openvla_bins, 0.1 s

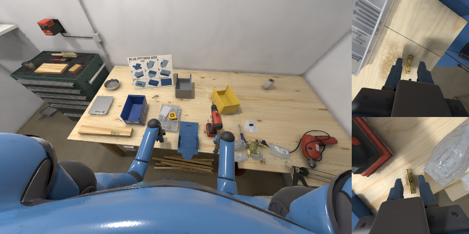R 317 197 873, 11 36 93, 88 40 -26, 34. L -111 166 896, 10 54 84, 22 81 -54, 34. Base. Camera 1684, 0 -55 -83

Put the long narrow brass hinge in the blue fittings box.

128 130 132 128 128 128 92 128 131 131 128 128 128 92 128 128 128
